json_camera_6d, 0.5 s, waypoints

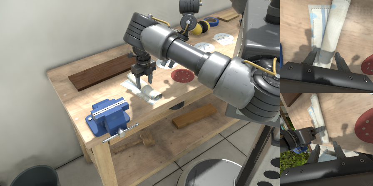R 131 -136 1070, -42 85 31, 71 9 70, 43. L 23 -46 1112, 5 76 65, 82 -40 41, 58. Base. Camera 732, -5 -76 -65
{"right": {"position": [0.131, -0.136, 1.070], "rotation": [-0.569, -0.515, 0.641, 0.708, 0.089, 0.701], "gripper": 0.043}, "left": {"position": [0.023, -0.046, 1.112], "rotation": [-0.569, -0.513, 0.643, 0.821, -0.401, 0.407], "gripper": 0.058}, "base": [0.000, 0.000, 0.000]}

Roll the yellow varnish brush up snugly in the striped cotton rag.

{"right": {"position": [0.130, -0.140, 1.072], "rotation": [-0.568, -0.519, 0.639, 0.708, 0.088, 0.701], "gripper": 0.043}, "left": {"position": [0.026, -0.027, 1.130], "rotation": [-0.569, -0.512, 0.643, 0.821, -0.401, 0.406], "gripper": 0.032}, "base": [0.000, 0.000, 0.000]}
